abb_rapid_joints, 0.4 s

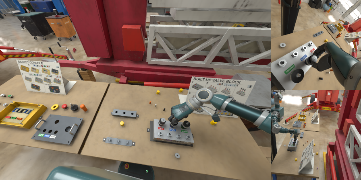R joints 81 64 -103 105 121 -66 -89, 396 -190 146, -3 0 -100, -44 90 1, 19, tips 15 29 124, 23 64 126, 6 62 124, -10 43 56, -22 41 51. Torso joints 829. Base. Camera 131 10 698, 64 13 -76, 19 -98 0
MoveAbsJ [80.8,64.2,-102.7,104.7,120.5,-66.0,-88.6], vmax, fine, tool0;
g_MoveTo 19.1;
Set_thumb [15.1,29.0,124.1];
Set_index [23.3,64.4,125.6];
Set_middle [5.9,61.7,123.7];
Set_ring [-9.8,43.0,55.8];
Set_little [-21.8,41.5,50.8];
Set_torso [829.5];
Set_base [0.0,0.0,0.0];

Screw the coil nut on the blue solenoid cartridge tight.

MoveAbsJ [81.6,60.3,-103.1,102.2,120.7,-74.3,-99.0], vmax, fine, tool0;
g_MoveTo 22.7;
Set_thumb [15.0,26.7,124.5];
Set_index [24.0,66.6,125.8];
Set_middle [5.9,62.9,123.8];
Set_ring [-9.9,43.2,55.4];
Set_little [-21.5,41.5,50.8];
